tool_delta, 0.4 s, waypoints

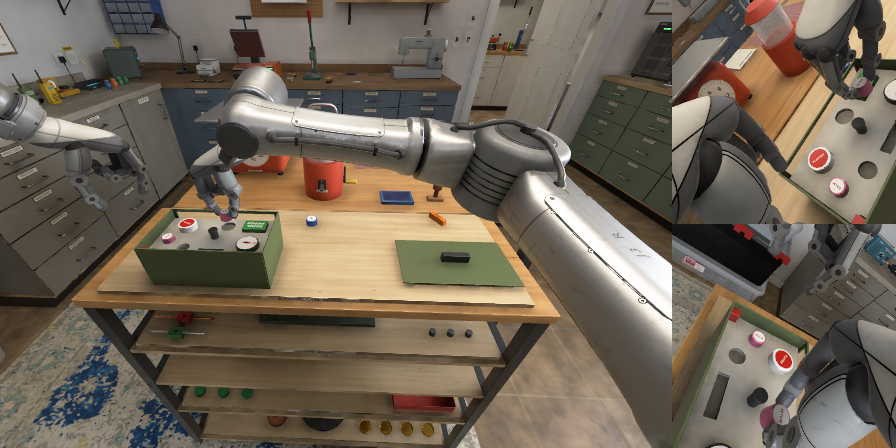R -215 304 457, 2 100 4, -95 1 30, 7, tips 16 35 134, 16 68 135, 7 48 67, -11 46 60. L -381 256 435, -1 100 0, -52 0 -85, 32, tips 13 -18 134, 16 -84 135, 7 -47 80, -11 -43 72. Base. Head 3 36. Camera 1301, 0 59 81, 100 0 0

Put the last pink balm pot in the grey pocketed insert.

R549572518499501500493t501517495i502484495m500500500r500500500 L500500500500500500499t500500500m500500500r500500500 B500500500
